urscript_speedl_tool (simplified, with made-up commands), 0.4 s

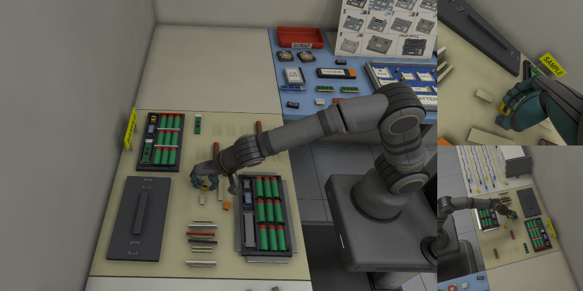R -11 745 479, 0 100 0, -94 0 33, 24, tips 13 21 105, 20 58 105, 6 58 105. Base. Camera 1558, 3 76 64, 100 -4 0

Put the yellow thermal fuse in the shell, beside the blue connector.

speedl(in_tool([0.000, 0.000, 0.000, 0.00, 0.00, 0.00]), a=5)
rq_move(202)
set_thumb([0.000, 0.013, 0.000])
set_index([0.000, -0.010, 0.000])
set_middle([0.000, -0.010, 0.000])
set_base([0.000, 0.000, 0.000])
